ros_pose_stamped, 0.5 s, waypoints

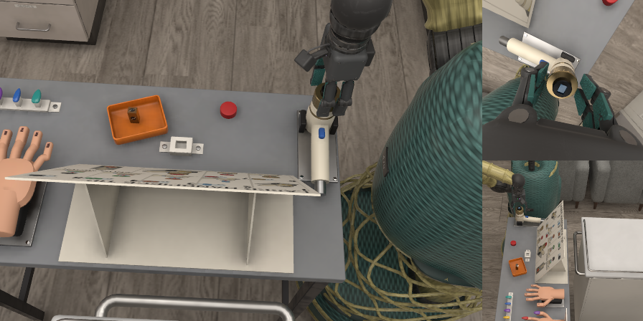R 355 -45 125, 0 1 -100, 21 -98 -1, 60. Camera 489 485 844, 2 -46 -89, -99 -11 4
pose: {position: {x: 0.3555, y: -0.0446, z: 0.1246}, orientation: {x: -0.994, y: -0.105, z: -0.001, w: 0.003}}
gripper: {position: 0.0596}

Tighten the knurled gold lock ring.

pose: {position: {x: 0.3555, y: -0.0439, z: 0.1244}, orientation: {x: -0.817, y: -0.577, z: -0.002, w: 0.003}}
